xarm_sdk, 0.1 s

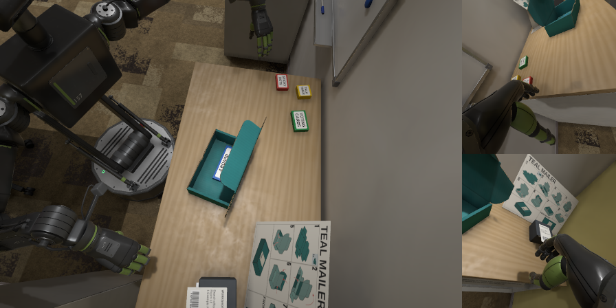R 560 -315 964, 9 0 -100, 99 9 9, 35, tips 15 21 124, 21 72 125, 4 72 125, -12 72 122, -27 74 109. L 448 575 874, 2 -4 -100, -79 62 -4, 96, tips 15 9 124, 21 -103 125, 4 -103 125, -13 -104 122, -27 -99 105. Base. Camera 760 -213 1689, -16 34 -93, 86 52 4
right.set_servo_cartesian([560.5, -315.1, 963.8, 174.7, 0.3, 95.0])
right.set_gripper_position(313)
right.move_thumb(15.1, 21.5, 124.4)
right.move_index(21.1, 71.7, 125.3)
right.move_middle(4.0, 71.9, 125.2)
right.move_ring(-12.5, 72.1, 121.7)
right.move_little(-27.4, 74.0, 109.4)
left.set_servo_cartesian([448.3, 575.4, 873.5, -177.8, -1.0, -128.1])
left.set_gripper_position(850)
left.move_thumb(15.2, 8.9, 124.0)
left.move_index(20.9, -102.9, 125.2)
left.move_middle(4.3, -102.6, 125.4)
left.move_ring(-12.8, -103.6, 122.0)
left.move_little(-26.8, -98.6, 105.2)
base.move(0.0, 0.0, 0.0)

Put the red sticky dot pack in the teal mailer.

right.set_servo_cartesian([561.2, -314.9, 963.5, 174.7, 0.3, 95.0])
right.move_thumb(15.0, 21.5, 124.4)
right.move_index(21.3, 71.7, 125.1)
right.move_middle(3.9, 72.4, 125.3)
right.move_ring(-12.5, 72.8, 121.6)
right.move_little(-27.5, 74.4, 109.4)
left.set_servo_cartesian([449.0, 575.5, 873.1, -177.8, -1.1, -128.1])
left.move_thumb(15.3, 9.2, 124.5)
left.move_index(20.9, -102.9, 125.4)
left.move_middle(4.3, -102.8, 125.4)
left.move_ring(-12.8, -103.8, 122.0)
left.move_little(-27.5, -101.8, 103.1)
base.move(-9.6, 40.3, -6.3)
